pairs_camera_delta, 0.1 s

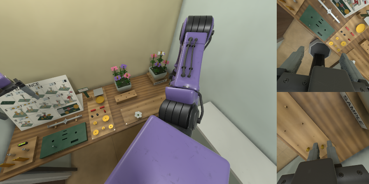R 270 -57 836, -9 61 79, 12 -78 61, 22. L -443 49 373, 0 61 79, 57 -65 50, 94. Base. Head -55 52. Camera 730, 0 -61 -79

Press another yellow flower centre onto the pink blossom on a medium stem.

R: position x=+39 y=+31 z=+19 rotation rx=+0.5 ry=+0.9 rz=+0.6 | L: position x=+0 y=+0 z=+0 | base forward=+0 left=+0 turn_left=+0.0 | head pan=+0.1 tilt=+0.0
